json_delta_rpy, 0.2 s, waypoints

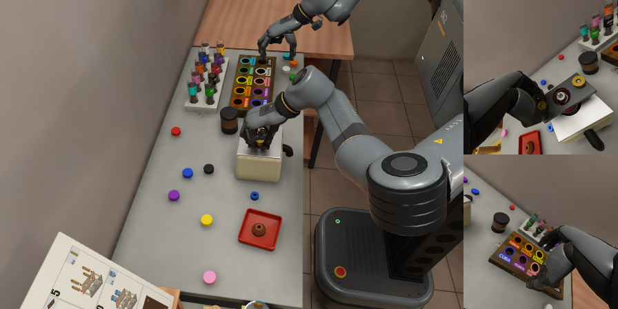R 489 -260 997, 1 0 -100, 100 -1 1, 73, tips 17 2 123, 28 91 125, 6 91 125, -13 40 67. L 509 94 974, -1 0 -100, -100 -3 1, 16, tips 17 -29 123, 25 -62 125, 6 -62 124, -13 -40 60. Base. Camera 472 716 1642, 12 -64 -76, -99 -16 -2

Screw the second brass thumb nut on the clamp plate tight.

{"right": {"position": {"x": 0.4, "y": -0.3, "z": -0.2}, "rotation": {"roll": 0.0, "pitch": 0.1, "yaw": 0.0}, "thumb": {"thumb_x": 0.4, "thumb_y": -0.1, "thumb_z": 0.0}, "index": {"index_x": 0.0, "index_y": 0.6, "index_z": -0.1}, "middle": {"middle_x": 0.0, "middle_y": 0.6, "middle_z": 0.0}, "ring": {"ring_x": -0.2, "ring_y": 0.0, "ring_z": 0.1}}, "left": {"position": {"x": 0.5, "y": -1.4, "z": -2.1}, "rotation": {"roll": -0.5, "pitch": 0.1, "yaw": -26.5}, "grip": 0.02, "thumb": {"thumb_x": 0.9, "thumb_y": -14.2, "thumb_z": -4.0}, "index": {"index_x": -0.1, "index_y": 5.6, "index_z": -2.4}, "middle": {"middle_x": 0.0, "middle_y": 4.5, "middle_z": -1.9}, "ring": {"ring_x": 0.0, "ring_y": -1.0, "ring_z": -3.0}}}
